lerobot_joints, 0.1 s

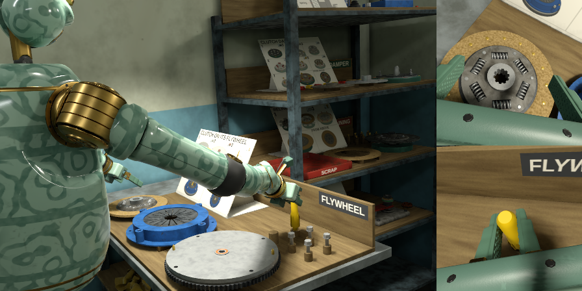R joints 59 18 -65 48 27 -35 -122, 731 -209 127, 81 4 -58, 4 -100 0, 19. L joints 34 61 -48 91 42 -40 -126, 572 426 145, 76 1 -65, 2 -100 0, 110. Torso joints 413. Base. Camera -384 -945 577, 72 67 -19, 67 -74 -7
{"right_j1.pos": 59.0, "right_j2.pos": 18.4, "right_j3.pos": -65.0, "right_j4.pos": 47.6, "right_j5.pos": 26.9, "right_j6.pos": -35.2, "right_j7.pos": -121.6, "right_grip.pos": 18, "left_j1.pos": 33.7, "left_j2.pos": 61.2, "left_j3.pos": -47.8, "left_j4.pos": 91.0, "left_j5.pos": 41.9, "left_j6.pos": -39.9, "left_j7.pos": -126.3, "left_grip.pos": 100, "t1.pos": 413.5, "forward.pos": 0.0, "left.pos": 0.0, "turn_left.pos": 0.0}

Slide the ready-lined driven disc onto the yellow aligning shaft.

{"right_j1.pos": 58.8, "right_j2.pos": 22.4, "right_j3.pos": -63.7, "right_j4.pos": 57.9, "right_j5.pos": 29.4, "right_j6.pos": -43.0, "right_j7.pos": -119.2, "right_grip.pos": 0, "left_j1.pos": 33.7, "left_j2.pos": 61.2, "left_j3.pos": -47.8, "left_j4.pos": 91.1, "left_j5.pos": 41.9, "left_j6.pos": -40.0, "left_j7.pos": -126.2, "left_grip.pos": 100, "t1.pos": 413.6, "forward.pos": 0.0, "left.pos": 0.0, "turn_left.pos": 0.0}
